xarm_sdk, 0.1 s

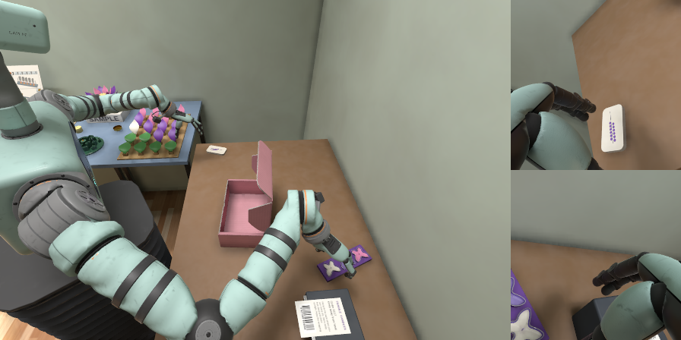R 508 -504 127, 17 4 -99, 19 -98 0, 75, tips 13 -5 105, 18 83 106, 3 83 106. L 442 226 137, -1 0 -100, -94 34 0, 81, tips 13 11 103, 18 -89 104, 4 -90 105. Base. Camera 176 -637 725, 42 60 -68, 81 -58 -1
right.set_servo_cartesian([507.9, -504.4, 127.0, -179.8, -9.8, 11.0])
right.set_gripper_position(795)
right.move_thumb(12.8, -4.8, 104.8)
right.move_index(18.3, 83.3, 105.9)
right.move_middle(3.2, 83.1, 105.5)
left.set_servo_cartesian([441.7, 225.8, 136.9, 179.8, -0.3, -109.9])
left.set_gripper_position(850)
left.move_thumb(12.8, 10.9, 103.0)
left.move_index(17.7, -89.2, 104.2)
left.move_middle(3.7, -89.5, 105.2)
base.move(0.0, 0.0, 0.0)

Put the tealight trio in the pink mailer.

right.set_servo_cartesian([556.9, -505.6, 105.1, -180.3, -11.6, -1.9])
right.set_gripper_position(792)
right.move_thumb(12.9, -4.8, 104.8)
right.move_middle(3.3, 82.6, 105.5)
left.set_servo_cartesian([440.4, 226.2, 137.1, 179.9, -0.4, -110.0])
left.set_gripper_position(846)
left.move_thumb(12.9, 10.3, 103.4)
left.move_index(17.7, -89.4, 104.4)
left.move_middle(3.7, -89.6, 105.2)
base.move(0.0, 0.1, 0.0)
